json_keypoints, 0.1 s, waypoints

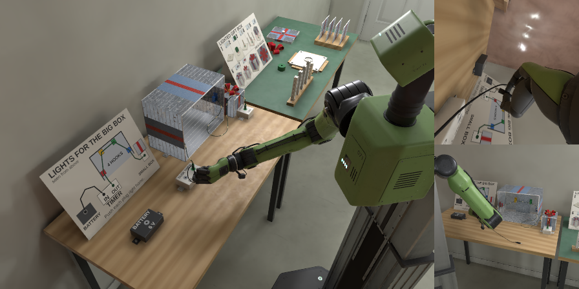R 489 -376 122, 88 -41 -22, 46 85 25, 0, tips 18 35 106, 19 55 109, 7 46 62, -10 44 55. Base. Camera 564 536 1133, -13 -72 -68, -98 19 -1
{"arm": {"points": [382.8, -326.4, 148.6, 484.4, -384.2, 119.6, 493.6, -367.1, 124.5], "thumb": [18.0, 35.5, 106.4], "index": [18.6, 55.1, 108.9], "middle": [6.8, 45.6, 62.2], "ring": [-10.1, 43.5, 55.3]}, "base": [0.0, 0.0, 0.000]}

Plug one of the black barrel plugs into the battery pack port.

{"arm": {"points": [473.0, -262.1, 135.8, 563.1, -337.7, 109.9, 575.0, -322.2, 114.2], "thumb": [20.0, 54.8, 94.8], "index": [23.0, 36.0, 94.4], "middle": [6.7, 44.6, 63.1], "ring": [-10.1, 43.6, 55.2]}, "base": [-0.2, 0.0, 0.000]}
